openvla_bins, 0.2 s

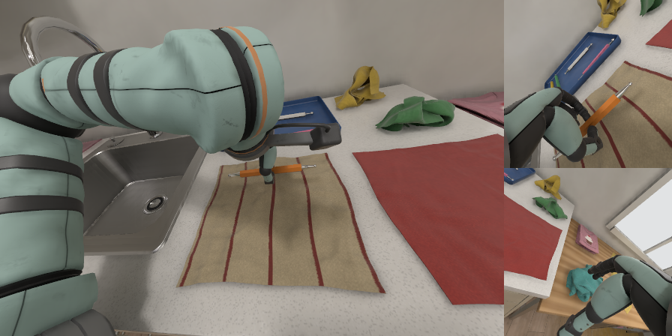R 407 23 -49, 21 75 63, 49 -64 60, 81, tips 13 -10 103, 18 89 104, 3 90 105. L 34 11 308, 21 75 63, -6 65 -75, 3, tips 15 -27 90, 16 -49 91, 5 -37 55. Base. Head 32 20. Camera 1157, -21 -75 -63

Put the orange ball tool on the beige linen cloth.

128 128 128 128 128 128 255 128 128 128 128 128 128 128 128 128 125 141 126 128 128 128 0 128 128 128 128 128 128 128 128 128 128 128 128 128 128
